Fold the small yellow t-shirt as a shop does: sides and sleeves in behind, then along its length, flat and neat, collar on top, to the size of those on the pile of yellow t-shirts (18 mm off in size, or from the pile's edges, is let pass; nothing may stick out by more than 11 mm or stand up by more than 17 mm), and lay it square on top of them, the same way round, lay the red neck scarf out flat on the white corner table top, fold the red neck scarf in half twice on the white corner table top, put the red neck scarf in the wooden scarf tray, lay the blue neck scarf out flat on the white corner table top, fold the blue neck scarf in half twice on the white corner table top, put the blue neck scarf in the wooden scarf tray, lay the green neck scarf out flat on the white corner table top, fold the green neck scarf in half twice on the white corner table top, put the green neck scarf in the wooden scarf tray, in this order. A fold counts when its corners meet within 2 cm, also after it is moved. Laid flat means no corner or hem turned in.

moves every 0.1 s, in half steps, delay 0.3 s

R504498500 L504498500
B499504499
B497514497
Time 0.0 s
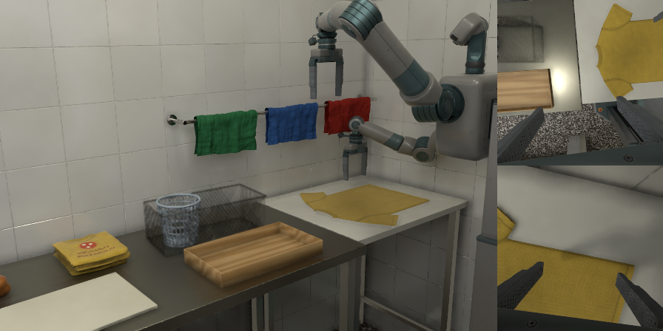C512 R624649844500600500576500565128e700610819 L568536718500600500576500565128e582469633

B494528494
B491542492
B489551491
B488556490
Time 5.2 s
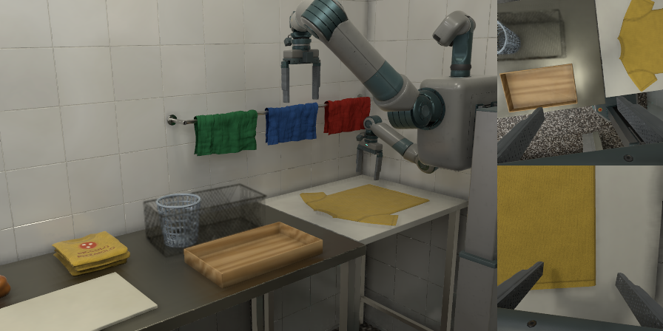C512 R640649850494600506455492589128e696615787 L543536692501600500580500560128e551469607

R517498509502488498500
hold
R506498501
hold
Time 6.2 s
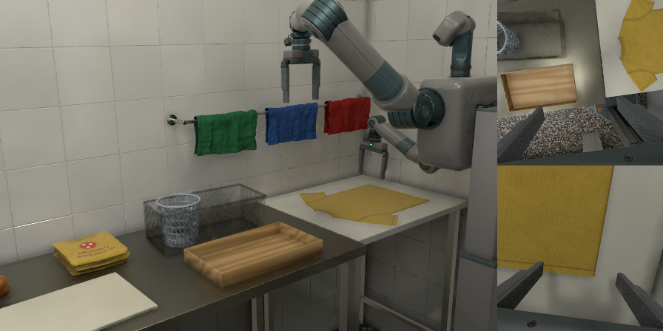C512 R646649854495600507440491580128e698615787 L543536692501600500580500560128e551469607

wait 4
L502500496
L497502492502498500500
L493504489504496500500
L489508483506494498500
L484512479506492498500
L480516476506490498500
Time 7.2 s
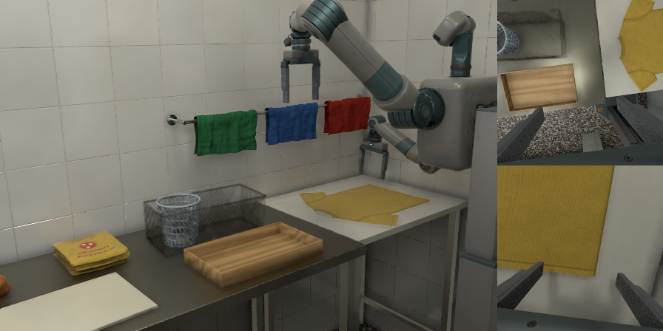C512 R647649854495600507440492580128e698615787 L543536692501600500580500560128e551470606

L478520474508490497500
L477526470510488495500e487542459
L475530468511488493500
L475536468511486493500
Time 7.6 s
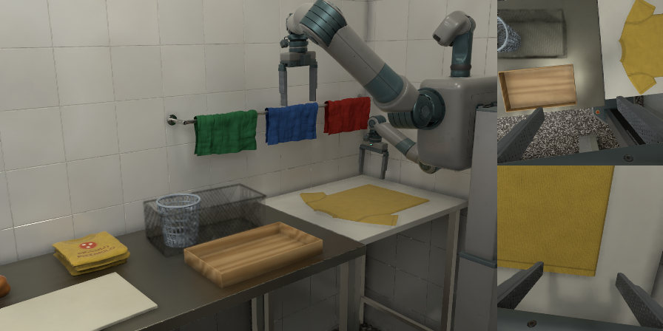C512 R647649853495600507440492580128e698615787 L540538689502600503577496564128e549474602

L477544470513486493500
L478550472513486491500
R504498500 L480558476513486489500e478584454
L484564479513488489500
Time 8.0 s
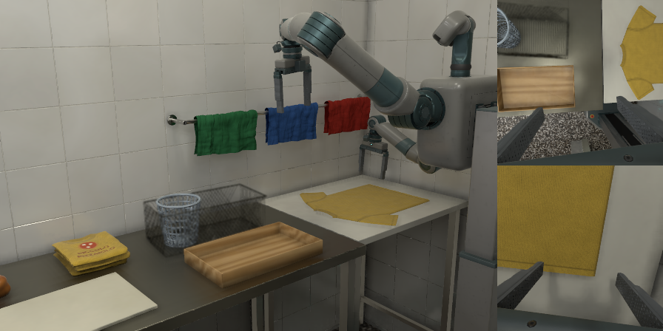C512 R647649854495600507440492580128e698615787 L535543684505599510572490568128e547482594

L489570487515488489500
L496574496515490487500
L502578506517492485500
L507582517517494485500
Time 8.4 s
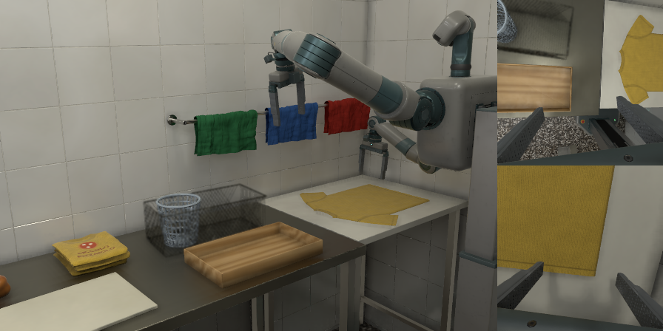C512 R647649853495600507440492580128e699615787 L531552680510598518566480573128e543497585

L514586529517496485500
L521586538515500487500e469626511
L526586548515502487500e468628525
Re500498502 L527586556513506489500e469634537
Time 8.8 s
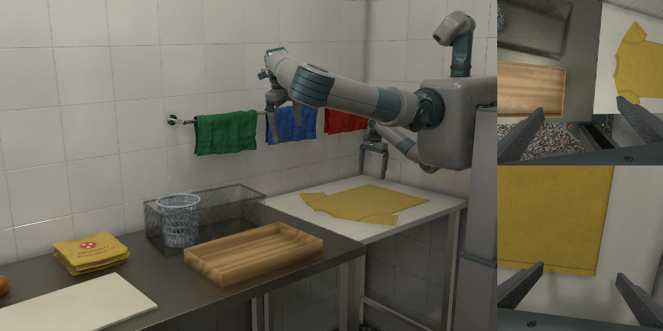C512 R647649853495600507440491580128e699615787 L530565680516595527560468573128e539516580

L525586564513508493500
L526584570512512497500
L525584578510516501500e470638577
L523582584508518503500e472632595
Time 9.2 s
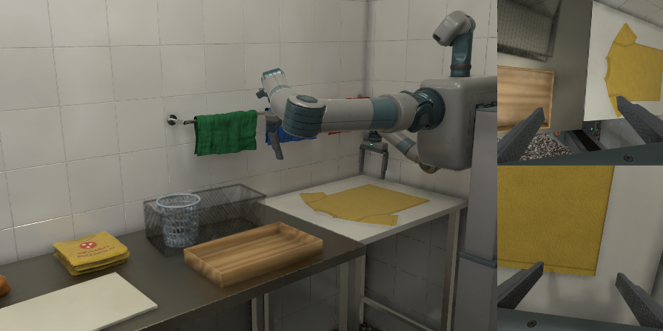C512 R647649853495600507440491580128e699615787 L533577687523591534558459571128e534536583

L522578593507520507500e475622606
L522574596505520512500
L522570600503522516500
L527564604503522518500
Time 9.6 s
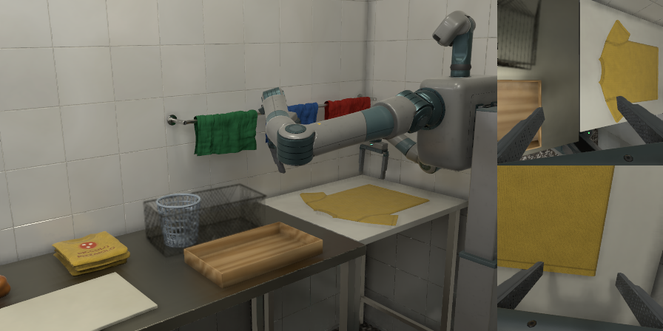C512 R647649853495600507440491580128e699615787 L536591698528588538561453564128e529557593

L531556606504524520500
L535548609504524520500
L539540611502524522500
L543532611502524522500
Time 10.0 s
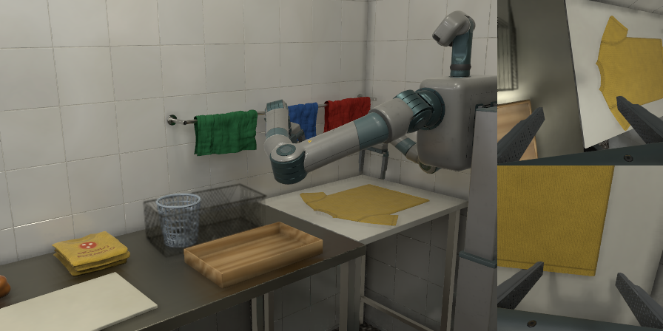C512 R647649854495600507440491580128e699615787 L540605716527589537572456554128e526574611

L549522608502524524500
L551514604504524524500e517538631
L553508602504522524500
L552502596504522524500
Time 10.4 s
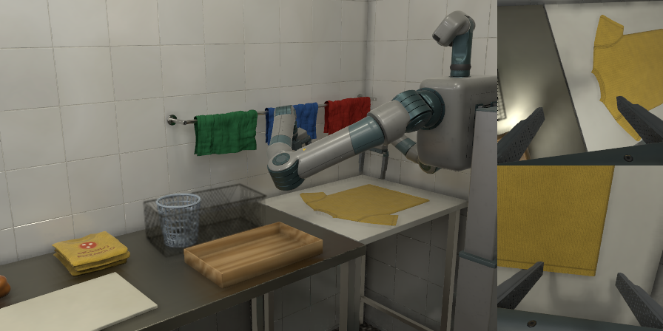C512 R647649854495600507440491580128e699615787 L545613734522591534583464542128e526584632

L552498592504520524500
L551492586506520524500
L549488578506518522500
L546486570506516522500e526500592
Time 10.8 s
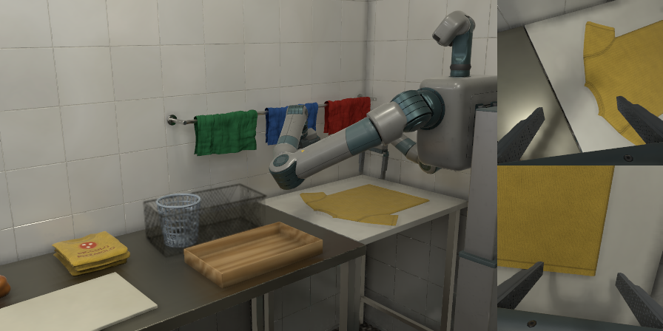C512 R647649854495600507440491580128e699615787 L553615750514593533592475530128e529589653

L543484563504514520500e527500584
L541484557503512518500
L536484549503510516500
L532484542503510514500
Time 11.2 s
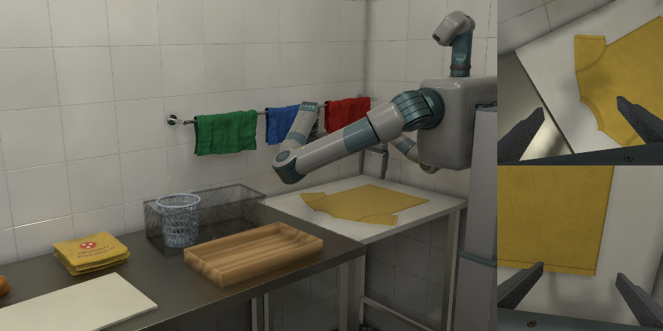C512 R647649854495600507440492580128e699615787 L560615762507594534597485521128e532589669

L527486532503508512500
L522488524503506510500
L517490517502504506500
L511494511502504504500
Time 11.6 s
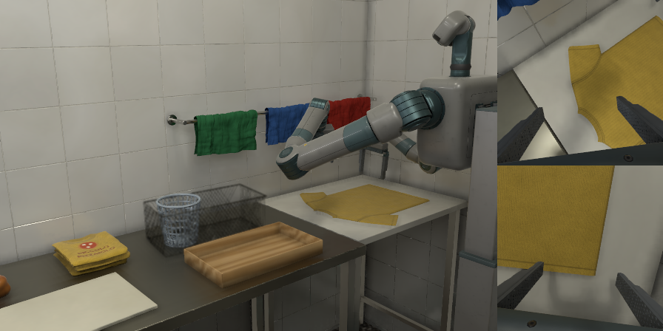C512 R647649854495600507440492580128e699615787 L567612773500593536599495513128e536588680

hold
hold
hold
hold
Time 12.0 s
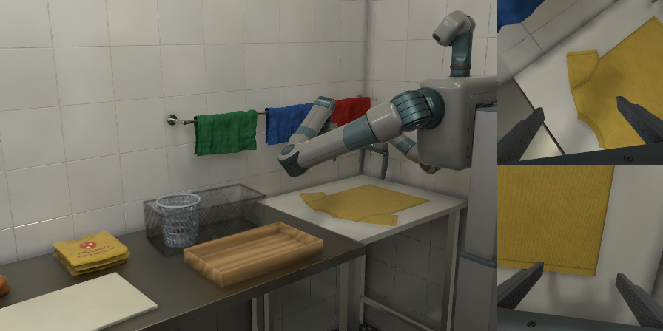C512 R647649854495600507440492580128e699615787 L570611776496593537599500510128e537587684

hold
L502498496
L502496496
hold
L502496496
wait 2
R500498498500500502497 L502498498500500500496
R500500498 L500506504
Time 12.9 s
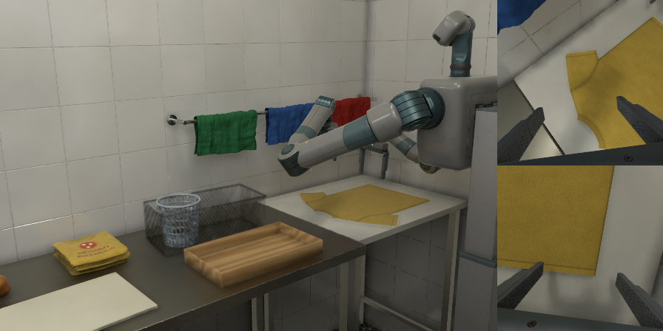C512 R647649854495600507440492580128e699615787 L570610776497593537600500510128e537587685

R500502500500500500495 L499516510500500500495
R500504502 L495526516
R500506502498500498494 L494532523502500500493
R498508502 L492538527
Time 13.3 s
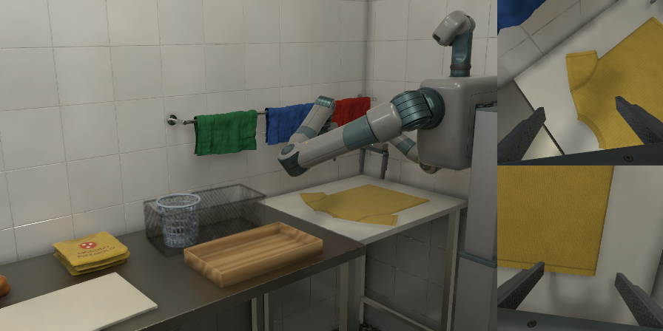C512 R647649854495600507441491580120e699615787 L570611777497593537600500510119e538587685

R498508502498500498494 L493542531502500502492
R498510504 L491546533502500502500
R500510504498500500492 L489548537504498502492
R501512506 L489552541
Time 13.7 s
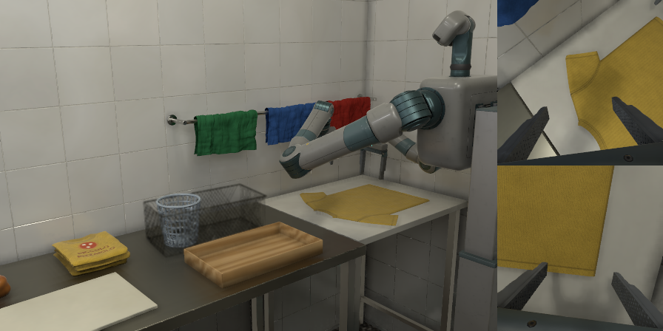C512 R647650854495600506440492580114e699615788 L569615780497593538600500509112e539589685

R501512506498500500492 L490554545504500500491
R499512506498500498500 L488556547
R499512506498500498492 L486556549504500502490
R499512506 L488556551
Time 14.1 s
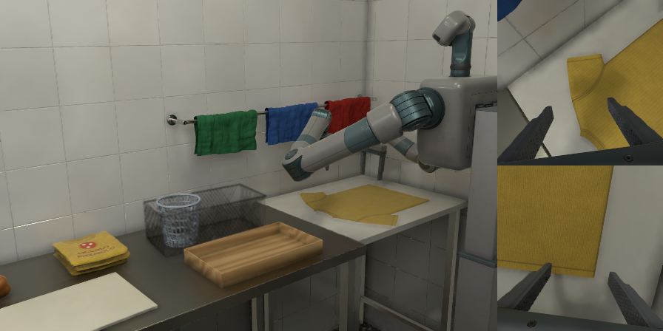C512 R646652855496600505440493580092e698614788 L567625787496592539599500510087e541592686

R499514506500500498492 L488556551504498502491
R501514506500500498500 L488556551
R499514506498500498492 L488556553504500500491
R499514506 L486556553
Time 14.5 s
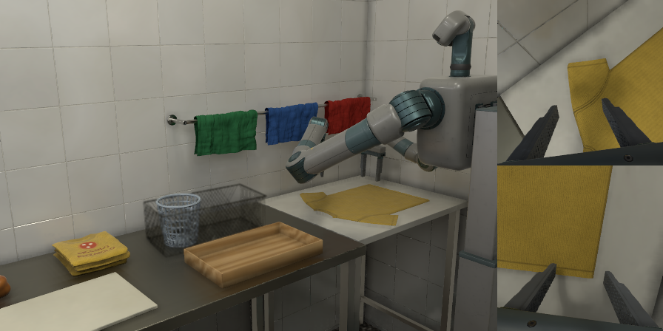C512 R646655857497600504440495580076e697613789 L565634796496592540600500510068e545595689

R499514506498500498492 L489554555504500502495
R499512506 L488552553
R501512506498500498494 L490548553502500502496
R500510504 L488546551
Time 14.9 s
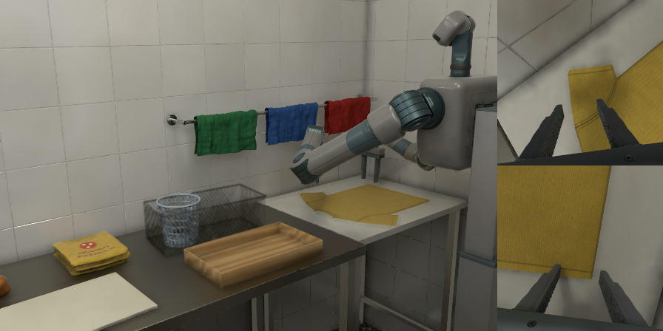C512 R646658858498600503440497580060e696612790 L563644805496591541600500510054e549597694

R500510504498500498494 L490542549502500500495
R498510504 L490540547
R498510504498500498495 L492536545500500500497
R498508502 L493532541
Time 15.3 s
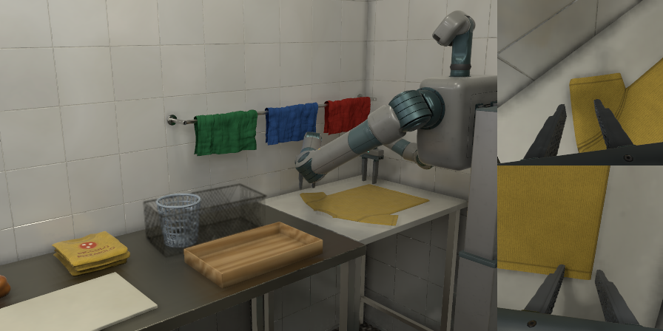C512 R646660859499600501440498580054e695611790 L561651813496591542600500510050e555598700

R498508502500500500497 L493528537
R500506502500500500500 L495524531
R500504500 L496520526
L497512516
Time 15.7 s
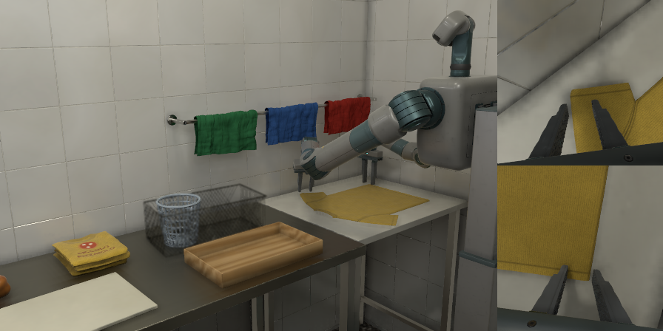C512 R645662861499600500440500580040e694609791 L560658821496591541600500510042e560597707

L499504506502500502497
L498500500502498502497
hold
L500498496
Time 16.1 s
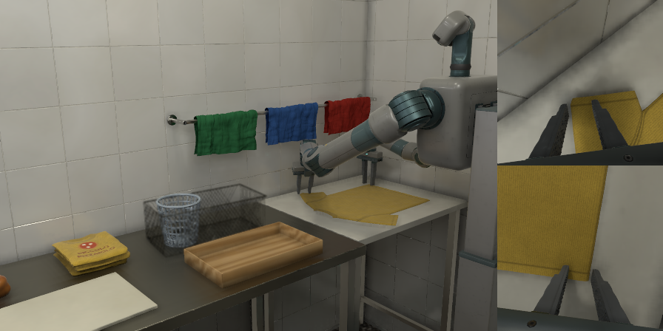C512 R645663861499600500440500580040e694609792 L559662826496591541600500510041e565595712

R500498498 L500498496500500500500
hold
hold
hold
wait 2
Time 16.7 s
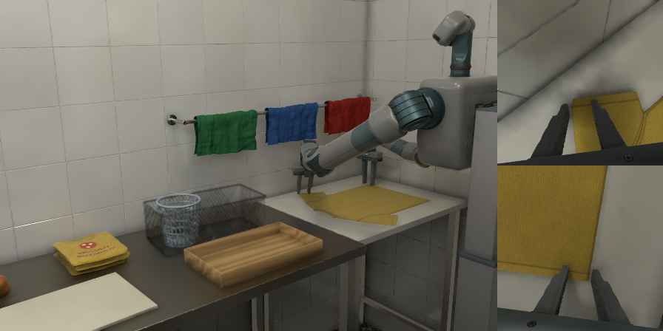C512 R645663861499600500440500580040e694609792 L559662826495591542599500510039e565596712

R500496496
R498494494
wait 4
R502502498 L502500498
R502506496 L504502498
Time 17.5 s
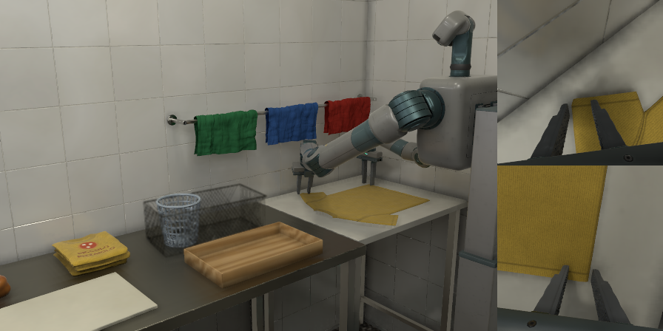C512 R645663861499600500440500580040e694609791 L559662826495591542599500510039e565596712

R504510496 L504506496
R504510496 L506510496
R504510496 L504510496
R503508494 L504508496
R503508494 L504504496
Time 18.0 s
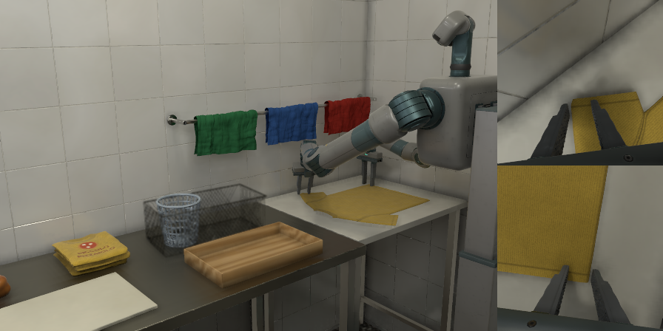C512 R645664861499600500440500580040e694609791 L559662826495591542599500510039e565596712

hold
R502506496
hold
L500502498
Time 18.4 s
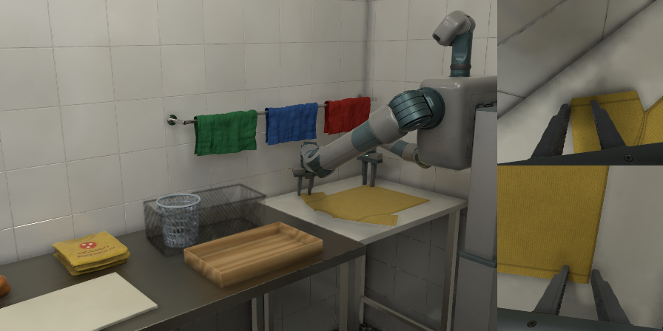C512 R645665861499600500440499580040e694610791 L559664826495591542599500510039e566596712

hold
R502506496500500500495 L502502498500500500496
R503506494 L504502498
R503506494500500500495 L506502498500500500495
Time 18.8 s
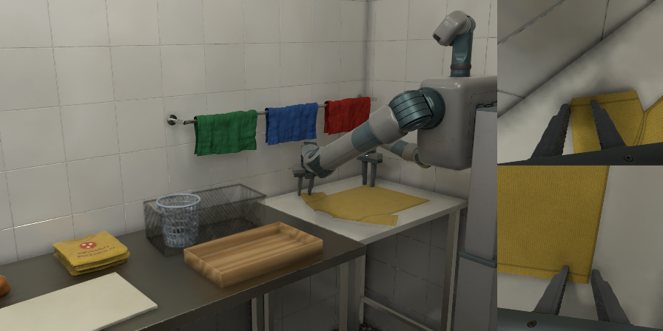C512 R645665861500600500440500580040e694609791 L560664825495591542599500510039e566597712

R505506492 L508502499
R505504492500500500495 L508502499500500500496
R507504489 L508502499
R507504489500500500496 L508502497500500500495
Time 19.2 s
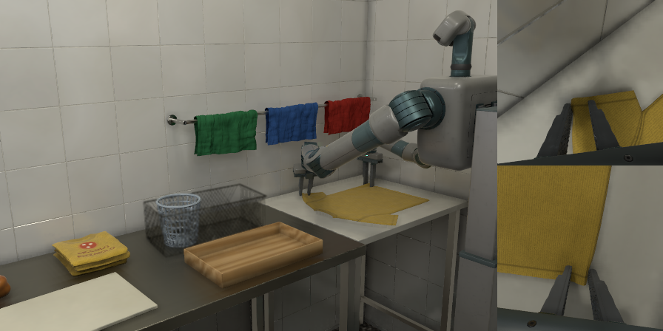C512 R645665860500600500440500580030e694610791 L560664826496591542599500510030e566597712

R507504489 L508502497
R505504492500500500496 L508502497500500500496
R505504492 L508502497
R505504492500500500495 L510502497498500500495
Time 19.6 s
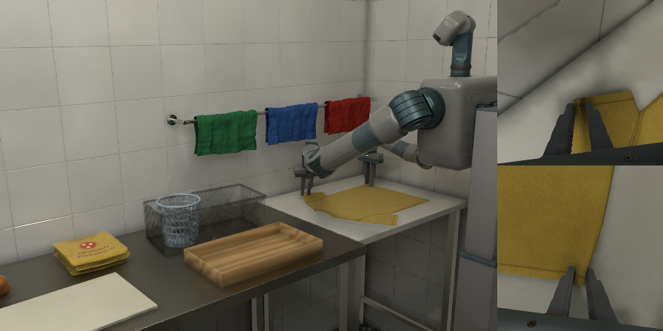C512 R646665859500600500440500580021e695611790 L561664826496590542599500510021e566597712

R507504489 L510502499
R507504489500500500494 L510502499498500500494
R507504489500500500494 L510502499500500500494
R507504491 L508502497
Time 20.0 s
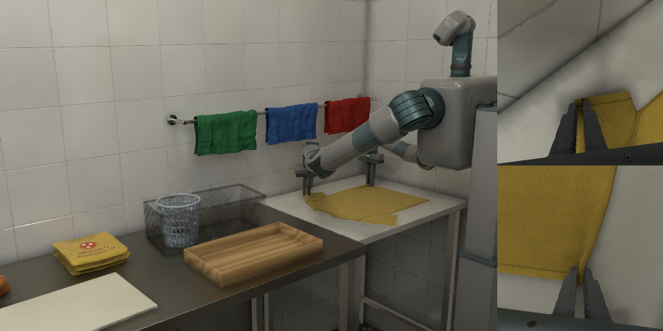C512 R647665858500600500440500580012e696611790 L562664826496591542599500510011e567597712

hold
hold
hold
hold
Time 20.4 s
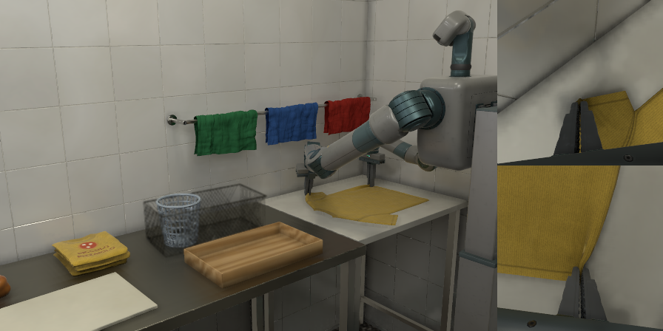C512 R647665858500600500440500580004e697613789 L563664826496591542599500510004e567597712

R503500494500500502500e494504495 L503492494500506502500
R503498494502500502500e496506494 L505482490498510504500
R503494494 L507470487499514506500
R503488494504500504500 L509460487501518506500
R505484492504500504500 L511454485501520506500
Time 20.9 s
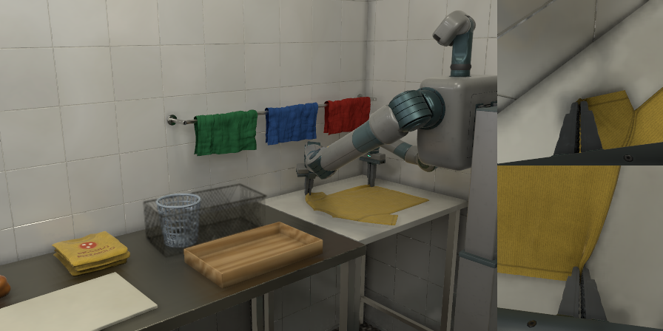C512 R648665857500600500440499580004e697613789 L564664826496591542599500510004e567598712

R505482492506500505500 L510452481501522506500
R505480490506500503500 L514448479501524508500
R505480490506500505500 L516448475501526508500
R505478490506500505500 L520446470501528510500
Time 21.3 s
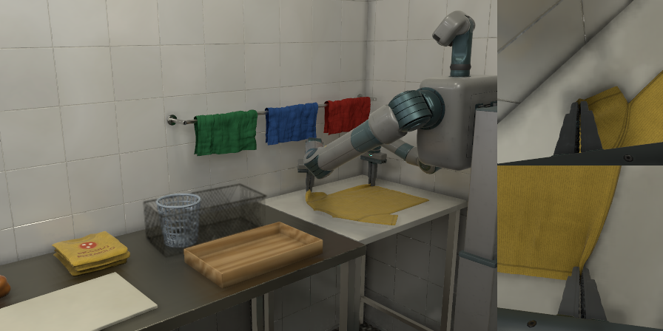C512 R648664857498600502440497580004e698615787 L565658824497590542600504500004e564597710

R507480487506502505500 L523444466501530510500
R507478487508502505500 L525444464501532510500
R509478485508500505500 L529444459501534510500e464478481
R511480485508500505500 L530446455501534512500
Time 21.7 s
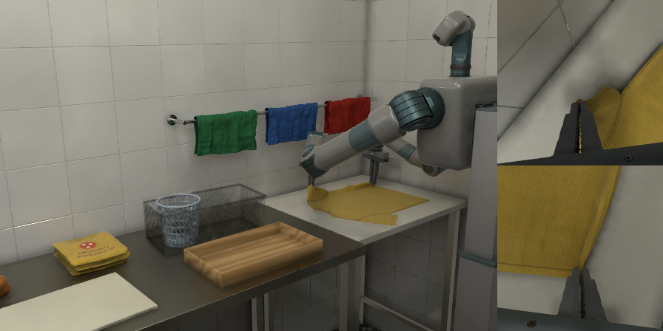C512 R649661855495600506440492580004e701618785 L568650820498590543598509485004e559595707

R511480483509500507500 L534448453501536512500
R511482483509500507500 L538454449501536512500
R512482481509500507500 L540458447501536512500
R512484481509500507500 L543464442501538512500
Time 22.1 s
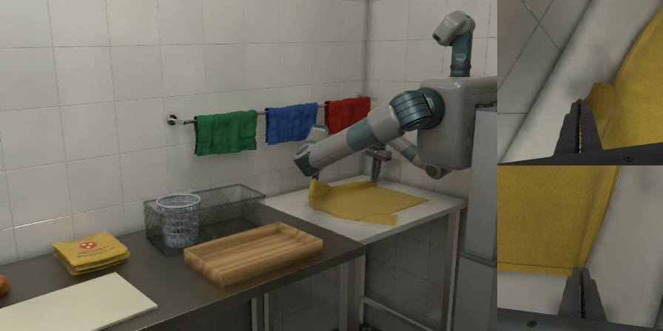C512 R651657854492599511441486580004e704620783 L572641814500590544593516468004e553593703

R514486479508500505500 L543470438501538514500
R514488479511500507500 L545476438501538514500
R514492479511500507500 L545482436503538514500
R514494479511500507500 L547490436503538514500
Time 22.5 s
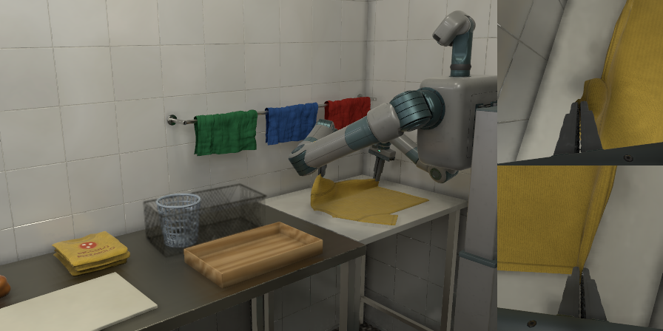C512 R652655851487598516442480579004e708624779 L579635806503589545583522450004e548591698

R514496481509500507500 L545496438503538512500
R511496485 L534500455501528508500
L518500472500516504500
L507500489
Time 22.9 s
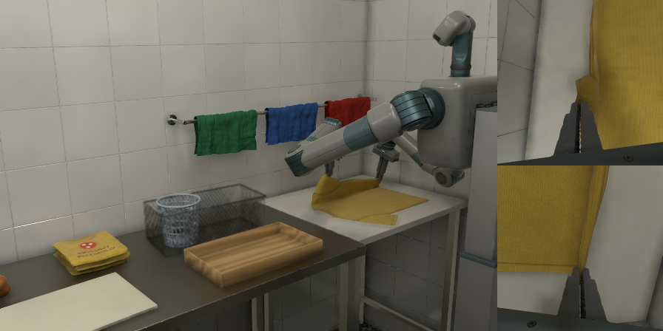C512 R655654848484596522443473577004e713628775 L586632796505589545569530434004e544590693

hold
hold
hold
hold
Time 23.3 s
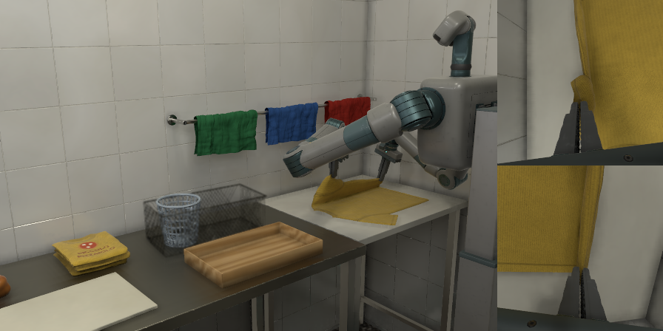C512 R656654847482596523443471577004e715629773 L589632792507589545562532428004e542590690

R505500492504500502500 L514504479501512506500
R509502487506500503500 L529510461503524510500
R512504481508500505500 L540520447505532514500
R512502481511500507500 L541526442505536514500
R512506481511500507500e519522464 L541532442505536514500
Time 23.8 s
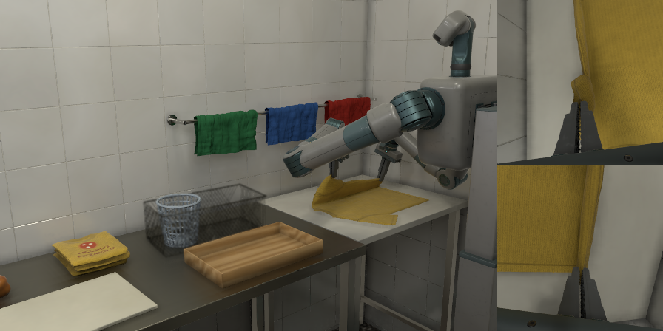C512 R656654846482596523443471577004e715630773 L589633792507589545560532427004e542590690

R513508483511500507500 L538536447505536514500
R511510485509500507500 L534542451505534512500
R511512485509500507500 L532546455503534512500
R509512485508500505500 L531546459505532512500
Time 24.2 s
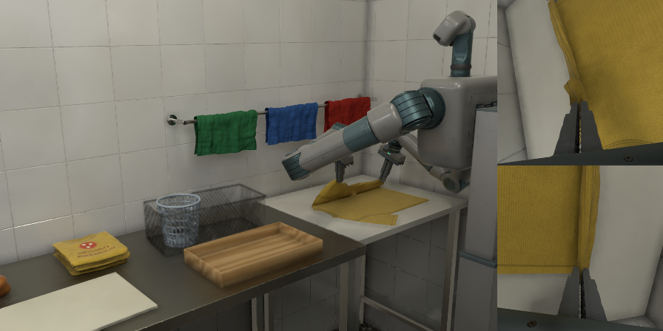C512 R658655844479594528444465575004e720633768 L596637783509588546543538418004e540592685

R507512485508500505500 L527548462505530512500
R507512487508500505500 L523548466505530512500
R507512491506500505500 L522548470505528512500
R507512491506500505500 L518546474505526510500
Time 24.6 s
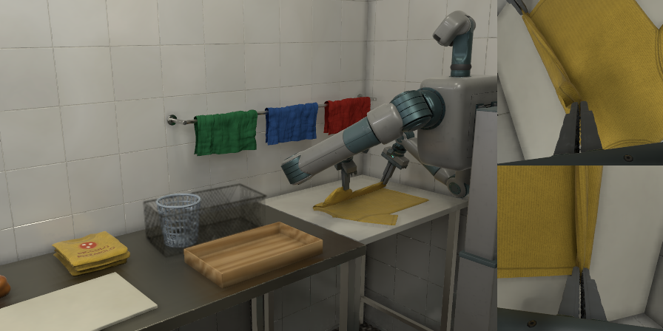C512 R659657842475591533446459573004e723636762 L601644776512588546524543413004e540595680

R505510494506500505500 L516544479505524510500
R503510494506500503500 L512540481505522510500
R503510494506500503500 L511538483505520508500
R504508496 L509534485503518508500
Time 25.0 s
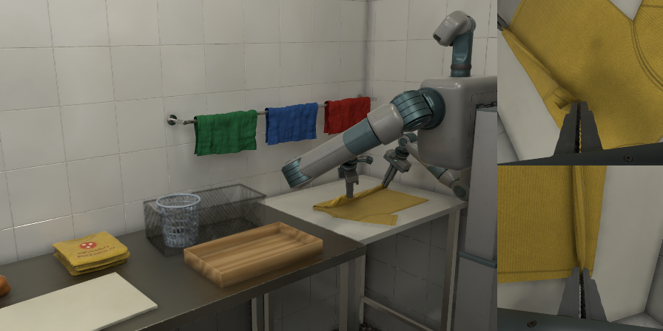C512 R660659840473589536447455572004e726638757 L604652771514587547508546412004e540597676

R504508496504500504500 L507528489502516506500
L505518492
hold
hold
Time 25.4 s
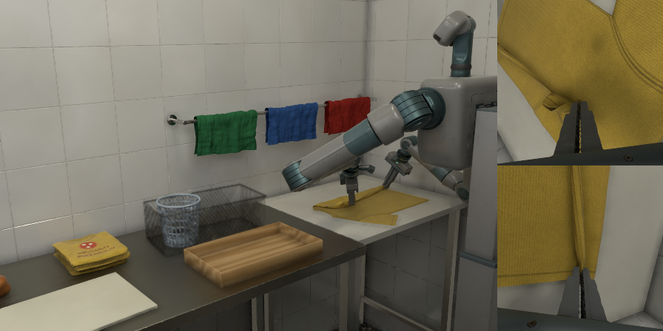C512 R661661840471587539448451570004e729639754 L606658769515587547496548413004e540599673

hold
hold
hold
hold
